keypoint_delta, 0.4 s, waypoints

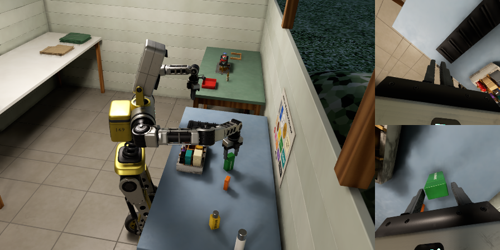R 300 1086 1373, 0 100 0, 86 0 51, 66. L 84 994 1896, 0 100 0, 36 -1 -93, 13. Base. Camera 1189, 2 54 84, 100 -5 0

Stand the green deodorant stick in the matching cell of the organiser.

R500500500526500515474500485 L500500499499500500499500501 B500500500
